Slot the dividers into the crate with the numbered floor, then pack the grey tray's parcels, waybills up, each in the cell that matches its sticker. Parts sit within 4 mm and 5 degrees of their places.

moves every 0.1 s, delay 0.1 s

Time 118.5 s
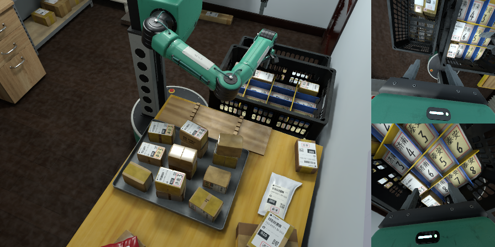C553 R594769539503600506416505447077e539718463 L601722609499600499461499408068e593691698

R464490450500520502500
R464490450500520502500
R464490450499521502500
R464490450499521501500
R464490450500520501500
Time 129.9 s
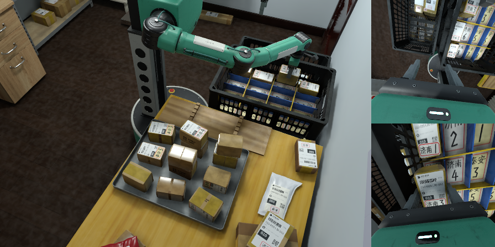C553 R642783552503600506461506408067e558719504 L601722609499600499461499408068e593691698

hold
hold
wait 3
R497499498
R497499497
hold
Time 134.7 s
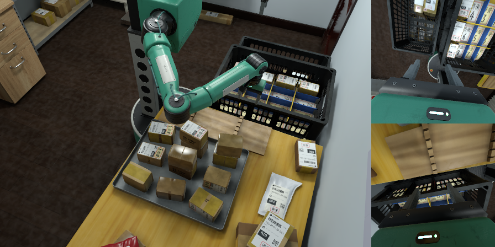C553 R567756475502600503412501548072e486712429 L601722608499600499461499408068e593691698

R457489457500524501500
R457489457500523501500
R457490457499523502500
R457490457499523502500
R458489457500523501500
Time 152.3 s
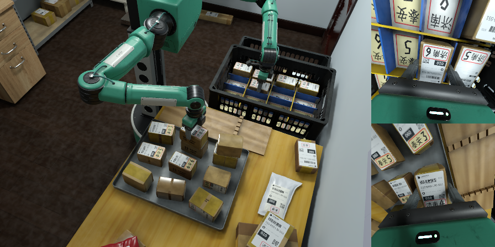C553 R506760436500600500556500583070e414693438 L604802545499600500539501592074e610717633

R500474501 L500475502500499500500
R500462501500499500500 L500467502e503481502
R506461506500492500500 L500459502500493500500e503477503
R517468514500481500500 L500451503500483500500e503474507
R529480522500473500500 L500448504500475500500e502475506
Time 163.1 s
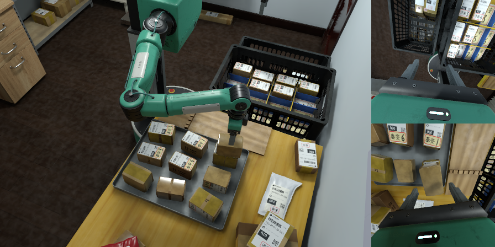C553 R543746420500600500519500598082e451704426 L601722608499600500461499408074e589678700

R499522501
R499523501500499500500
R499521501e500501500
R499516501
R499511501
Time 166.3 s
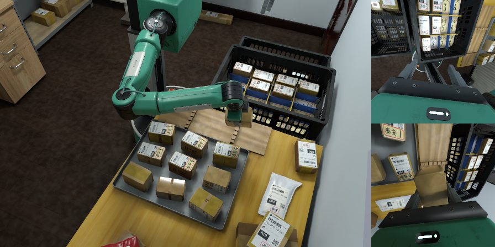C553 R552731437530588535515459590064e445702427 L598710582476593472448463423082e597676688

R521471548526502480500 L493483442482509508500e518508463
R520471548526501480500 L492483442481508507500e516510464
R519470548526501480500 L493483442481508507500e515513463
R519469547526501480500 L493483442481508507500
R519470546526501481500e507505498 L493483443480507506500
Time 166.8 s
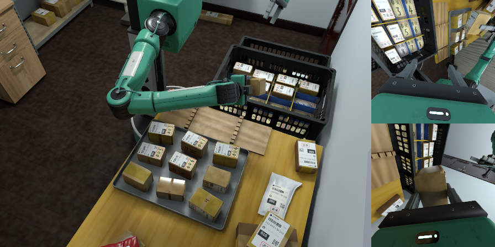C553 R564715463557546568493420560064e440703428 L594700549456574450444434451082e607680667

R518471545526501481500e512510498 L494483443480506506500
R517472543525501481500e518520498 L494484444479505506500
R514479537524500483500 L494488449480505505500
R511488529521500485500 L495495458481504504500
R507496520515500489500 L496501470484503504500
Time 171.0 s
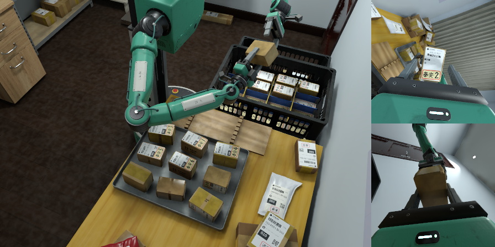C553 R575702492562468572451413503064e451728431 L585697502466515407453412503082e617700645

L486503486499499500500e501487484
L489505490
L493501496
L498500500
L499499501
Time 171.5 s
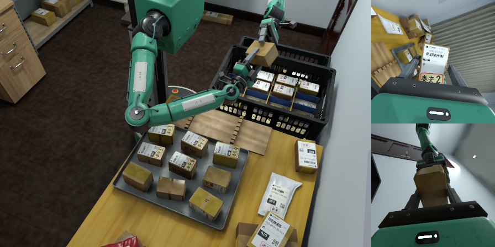C553 R575701491562468572451413503064e451728431 L580699496467513407453412504082e617693639

hold
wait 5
L498499501
hold
L499499501
hold
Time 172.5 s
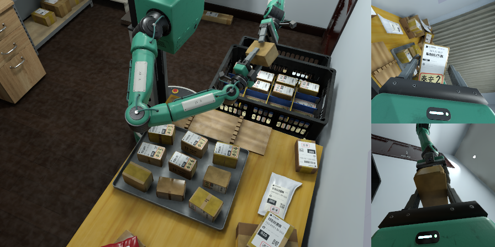C553 R575701491562468572451413503064e451728431 L580699496467514407453412504082e617693638

L499499501500500500496
hold
L499499502500500500496
hold
L499499501500500500496
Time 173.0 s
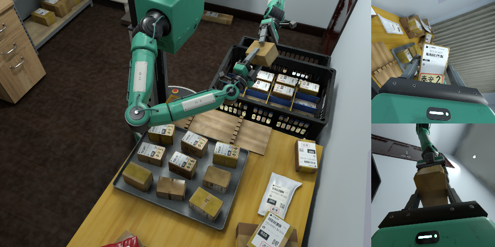C553 R575701491562468572451413503064e451728431 L580699496467514407453412503075e617693638

L499499501
L499499501500500500496
hold
L499499502500500500496
hold
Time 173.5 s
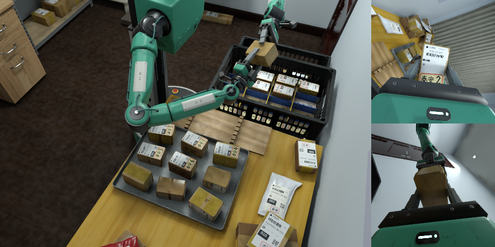C553 R575701491562468572451413503064e451728431 L580699496467514407454412503064e617693638

L499499501500500499496
hold
hold
hold
R500499502500500500520
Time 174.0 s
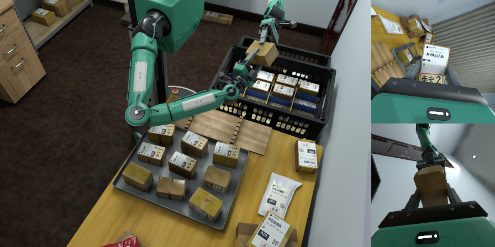C553 R575701491562467572451413503063e451728431 L580699496467514407453412503063e617693638

hold
L499498502499500500500
R499499501
R496500498
R491503492 L498498501
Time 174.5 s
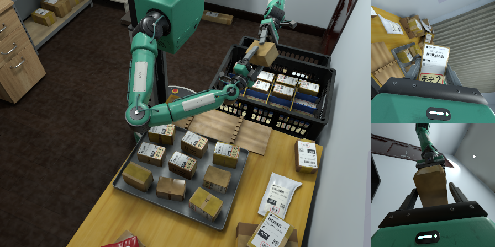C553 R575701491562467572451413503083e451728431 L580699496467514407453412504063e617693638

R485505485499500501500
R481505479498500502500
R475504476494500506500 L503503500502499499500
R468503475487499513500 L510509498506497498500
R461506474484499517500 L518517495510495497500
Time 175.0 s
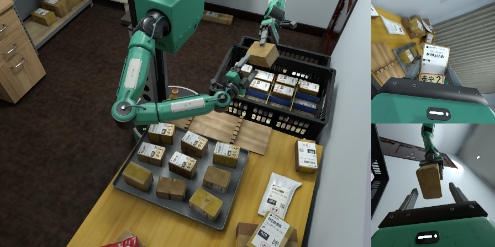C553 R563704479564482574461409512083e435716430 L582701495469518407452412499063e617689638

R456514471484500517500 L529527493515493495500
R455521469485500515500 L538536491520491493500
R455523468486499514500 L544541490523489492500e488453470
R454523468486499514500 L548542490524487491500
R453522468486500514500 L548541491524487490500
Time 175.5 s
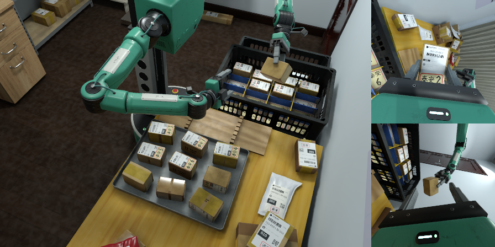C553 R541714463564518574486408535083e415702435 L601719490486551415446425463063e614672629

R453522469486500514500 L547541493524488491500
R454522469486500514500 L547541493524487491500
R455522468486500514500 L548541493524487490500e483499443
R454522467486500514500e483489512 L547539492523487490500
R453521467486500514500 L544540493522488491500e486530444
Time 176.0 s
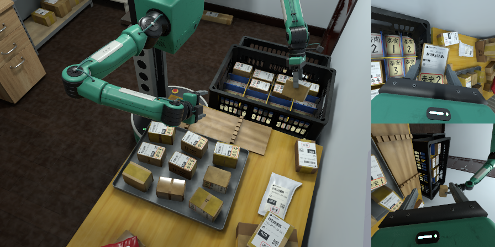C553 R514727444555553564510419558083e399691444 L627743485515584447449461423063e606663603

R452521467486501514500 L540542494521489491500e489550448
R453521467486501514500 L533547496517490492500e487555454
R453520467486501514500 L520552498511493495500e488554466
R452520466486501513500 L510551500505497497500e493549478
R452520466486501513500 L503546501502499499500
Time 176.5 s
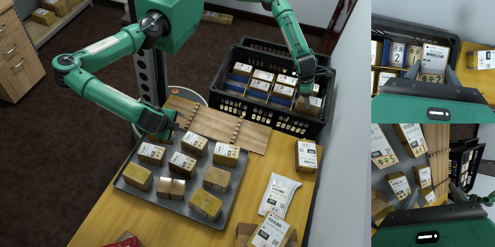C553 R485740422537582543532445577083e389683453 L646771481533592480461494408063e598691576

R452520466485501514500 L499535501
R452520466485501514500 L498523501
R452520466485501513500 L498512502
R453520466485502513500 L498504502
R459521470486502512500
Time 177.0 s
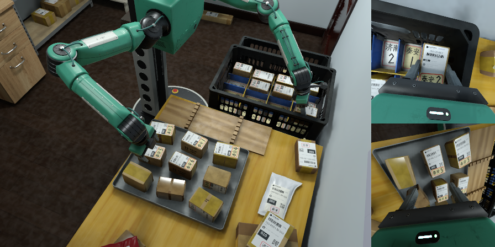C553 R461751405517597520544475586083e386677457 L645783481533592481461495408063e597699574

R466522476487501511500 L499499501
R477520483489501509500e503500497
R489516491493501506500
R496510497496500503500
R498504500
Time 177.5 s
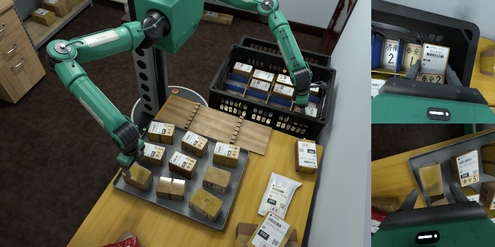C553 R447762394501600501548499588083e387674458 L645784481533592481461495408063e597700574

R499500501499500501500
R500499502
hold
hold
hold
R500505501500500499500 L499506501498500500500
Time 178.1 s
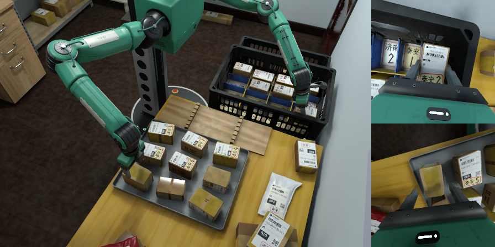C553 R447763394499600500548500588083e387674458 L645784481533592481461495408063e597700574

R500512501 L500514501497499499500e500516501
R500517501 L500520502
R501520501499500499500 L499522502
R500522501 L499522501
R499521501 L499518501
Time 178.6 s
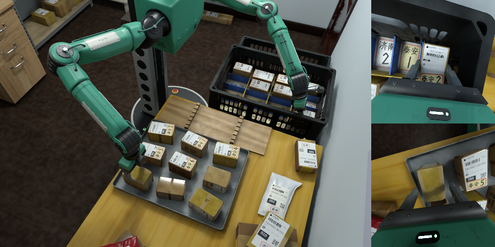C553 R447770394501600500548500588083e388676456 L645792481534592479462493408063e597707574

R499516501 L499513501
R499510502 L499509502
R500504502 L500504502
R500500501
R500499501
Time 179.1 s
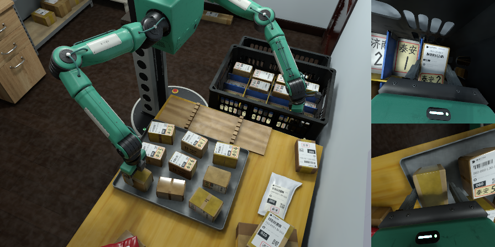C553 R447779394501600500548500588083e390678453 L646800481534592479462493408063e595713573

hold
hold
hold
R500499501500500500496 L499500502499500500510
L499500502499500500505
R500498501500500500496
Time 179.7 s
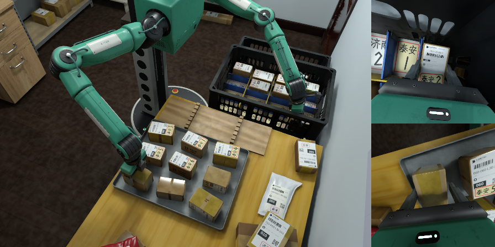C553 R447779394501600500548500588079e390678453 L645800481534592479462493408063e595713573

L500498501500500500500
R499498501500500500496
hold
R500499501500500500496
hold
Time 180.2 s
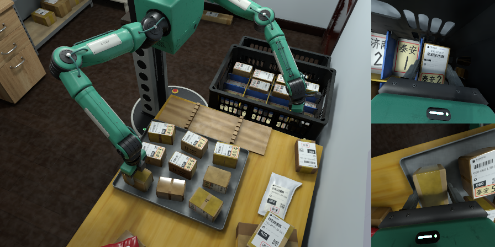C553 R447779394501600500548500588071e390678453 L645800481534592479462493408068e595713573

R500499501499500500496
hold
R499494501500500500500 L499495501
R499486501 L499486501
R500475502 L499475502
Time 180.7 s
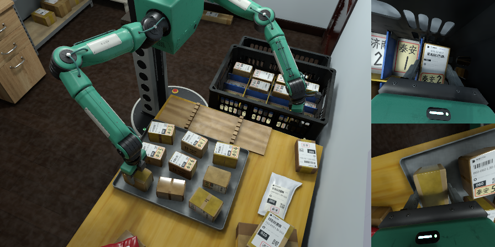C553 R447777394500600500548500588068e390677454 L645799481534592479462493408068e595711573

R500464503e493496508 L500467503e505478504
R507457507504499496500 L497461502498504503500e510476510
R519456516511499490500 L493454501493509508500e518476523
R531460526515499487500e499501500 L488450504490513511500e522477535
R541468534516498487500e502507495 L482447508488514512500e523479542
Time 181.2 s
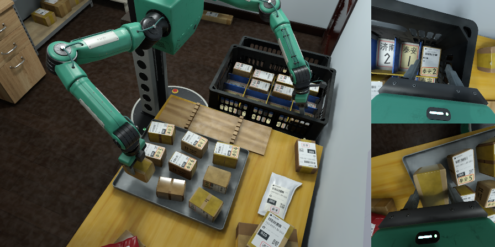C553 R451760397508599507547490588067e386676458 L644781481527592472456486411068e602700580

R546475538515498487500e504513492 L476447512488514513500e521484545
R548477538514498487500e505513491 L472447514488514512500e517487544
R547478538513498487500e507513490 L469449516488513511500
R548478538513498487500 L468450517488512510500
R548477538513499487500 L468450518489511510500
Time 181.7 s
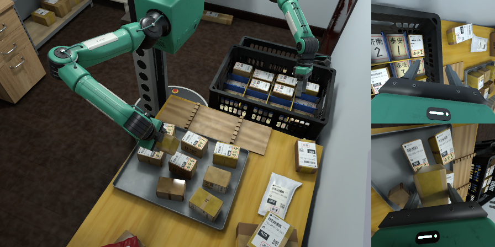C553 R478744418532587536535453581068e388682454 L629749488495585447441455433068e614689610

R548477538513499488500 L468449518489511510500
R547477538514499488500 L468449518488512509500e505501532
R547477537514499487500 L469450518487512509500e504503529
R547476537513499486500 L469448518487511510500e503506527
R547476537513499487500 L469448519487510509500
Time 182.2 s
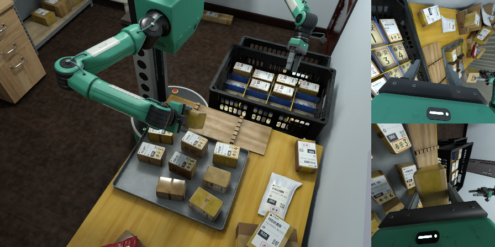C553 R502733436548568555521430568068e393687449 L614724497472570434438435456068e617688625

R547477537513499487500 L469449519487511509500
R546476537513499487500 L469450519487511509500
R546476536513500487500 L471456518486510509500e501514513
R546476536513500486500 L474464516486509509500e501518510
R546476536513500486500e533520483 L481478513488508508500e500520506
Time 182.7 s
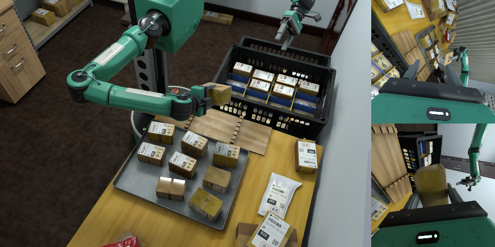C553 R528720456560539570500413549068e405695440 L597697506449546427445418486068e618693637

R546476536513500487500 L489494508491506506500
R546476536513500487500 L494502503495503503500
R546475535513500487500 L497501502498502501500
R544476535513501487500 L499500502499501501500
R544477535513501486500e551529491
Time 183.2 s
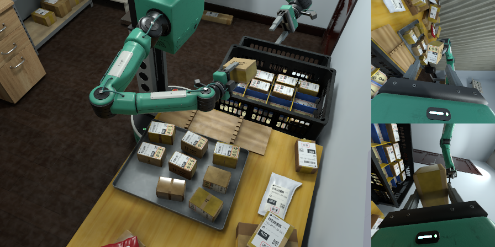C553 R554707475565505576476407527068e425707432 L591692510439531427451413503068e618701639

R541482533512501486500
R536489528512501487500
R525497520511500490500
R514504512508500493500
R505505506504501495500
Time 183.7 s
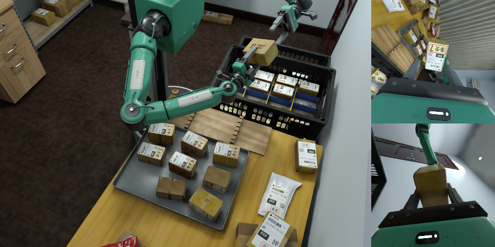C553 R574700490562473574455411506068e449725430 L592693510439531427452412503068e618702639

R501502503
R500500502501500499500
hold
hold
hold
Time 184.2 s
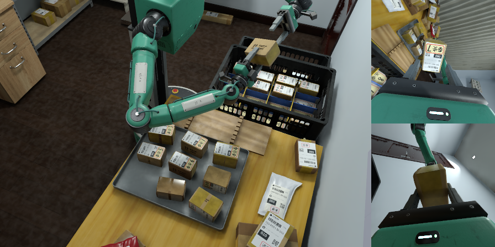C553 R576701491561467572451413502068e452731432 L592693510439531427452412503068e618702639

hold
hold
L494501496500500500515
L490503490
L487505486501500500500
L486506485
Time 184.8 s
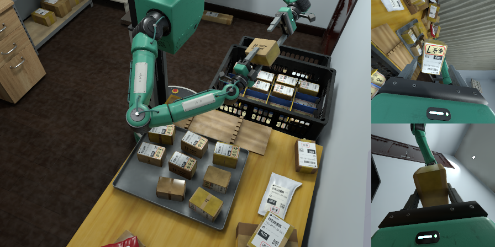C553 R576701491561467572451413503068e452731432 L589694507439531427452412503083e618702637

L486506485e500499485
L486506486
R499498501 L489504489
L492502493
L495501497
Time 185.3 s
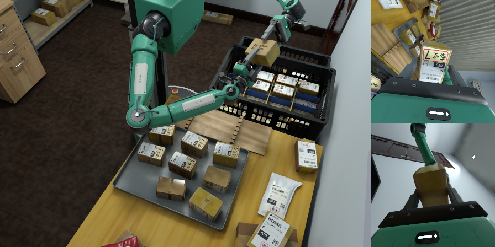C553 R575701491561467572451413502068e452732432 L582698498439532427452412502083e617702628

hold
hold
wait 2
L499499501500500500496
hold
L499499502500500500496
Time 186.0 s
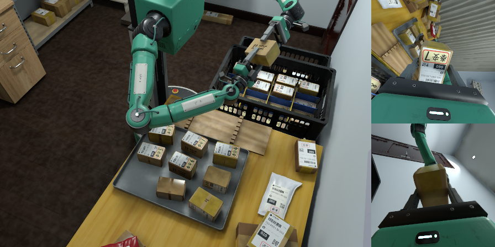C553 R575701491561467572451413503068e452732432 L581698498439532427452412502079e617702628

L500499502
L500499502500500500496
hold
L499499501500500500496
hold
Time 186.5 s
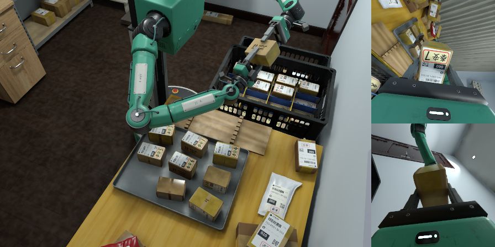C553 R575701491561467572451413502068e452732432 L581698498439532427452412502067e617702628

L499499501499500500496
hold
hold
R499499502500500500506
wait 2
L499498501500500500500
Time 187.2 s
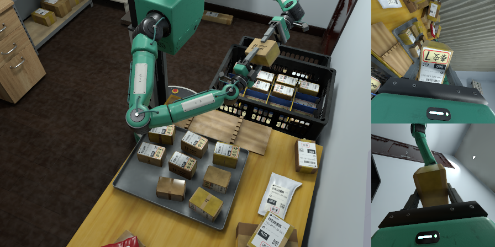C553 R575701491562468572451413503067e451732432 L581698498439531427452412502067e617702628

hold
R500499502
hold
hold
R499499502500500500516 L499499501
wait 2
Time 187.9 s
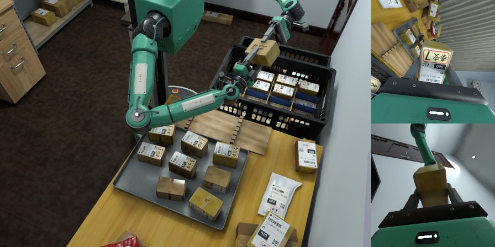C553 R575701491561467572451413502077e451732432 L581698498439532428452412502067e617702628

hold
R497501498
R491503492
R485505484499500501500 L499494502499501498500
R481504479497500502500 L499487502498503493500
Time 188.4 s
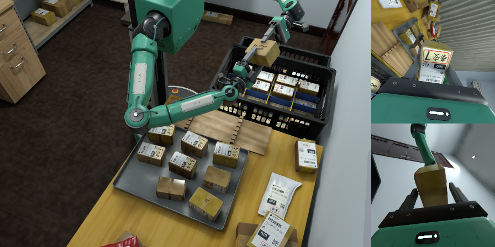C553 R574702490561467572451413502083e449732432 L581698498439532428452412502067e617702628

R474504478492500507500 L499481503497505487500
R465507479484500514500 L498477505496507481500
R458513479480500517500 L496481509495510476500e498474493
R453521478480500517500 L495494512495512474500e498479496
R451527476481499516500 L495511514495514473500e499490499
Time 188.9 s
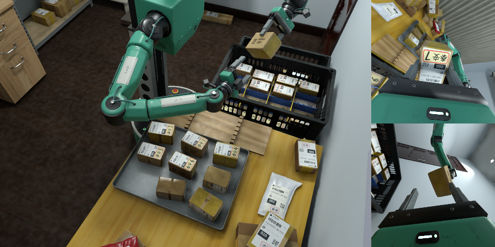C553 R557707477565495575468408522083e428713431 L581689499442545432430430514067e617692625

R451529475482499515500 L493527517495516473500e500498502
R451530475482499515500 L492537519496517474500
R450529475482499515500 L492542520497518475500
R449529475482499516500 L491544521498519475500
R449529474481499516500 L491545521498521476500e501507504
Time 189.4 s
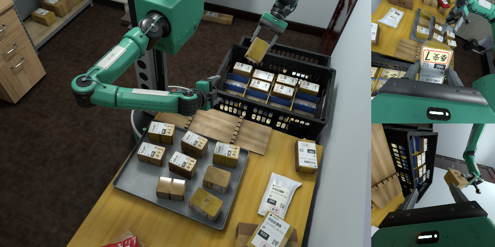C553 R530723462560539570494415552083e405697440 L577705508452568444414475543067e617691627

R449529474481499515500 L491543521499522477500e500504500
R449529473482499515500 L491544521500523478500e500505498
R449528473482499515500 L491544520501524479500e500506496
R448527473482499516500 L492544521502524480500e500507495
R448527473482499516500 L491543521502525482500e500508494
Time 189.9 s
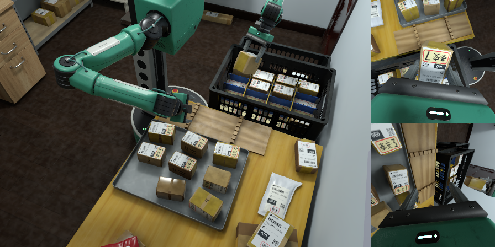C553 R501740447543576549516440578083e391684452 L572731519466586461437510577067e617694628

R448527472481499515500e489479516 L491542521503526483500e500506491
R448527472481499515500e491482515 L492543521505526483500e499506489
R449527472482500516500 L492542521505527484500e499506488
R455527475483500515500 L492542521506528486500
R463526480485499513500 L492542520507527488500
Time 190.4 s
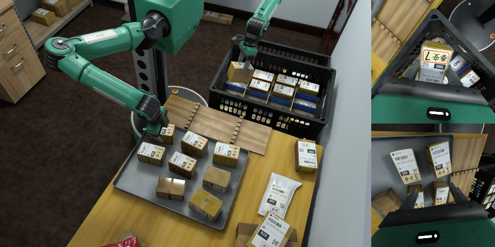C553 R472755431517597519529477593083e384673461 L567756530482597481488517598067e617698624

R475522486488499510500 L493541518508525489500
R486518493492500506500 L494538515507522491500
R494511498495500504500 L496530511505517494500
R498504501 L498520507503511496500
L499511504502505498500
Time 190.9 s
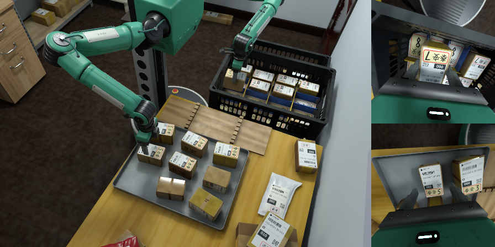C553 R459767423500600500531500595083e386669462 L564778538496600498534503594067e616704615

R500499501 L499504502501502499500e499498495
hold
L500499500
hold
hold
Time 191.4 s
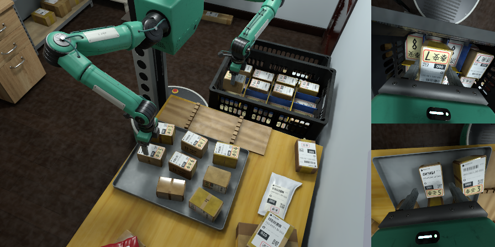C553 R459767423499600500531500595083e386668461 L564782539499600500539500592067e615704613

hold
R500507501 L499505502500499500500
R500516501 L499514502
R500522501500500499500 L499521502
R500523500 L500524502
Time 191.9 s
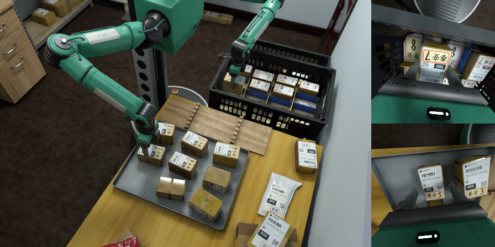C553 R460773423500600500531500595083e388670459 L564788539498600501538500592067e615708612

R499519501 L500523502
R499513501 L500519501
R500506501499500500500 L499514501
R500501501 L499510501
L500505501
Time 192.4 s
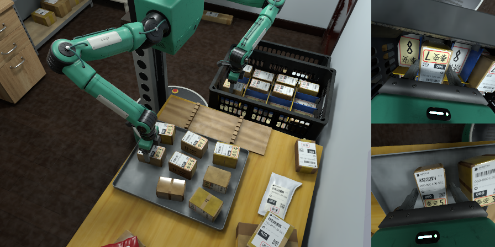C553 R460780423500600500531500595083e390673456 L564798539498600501538500592067e614714612

L500501501
R500499501
hold
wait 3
R499499502500500500496 L500499501499500500510
L500499501499499500505
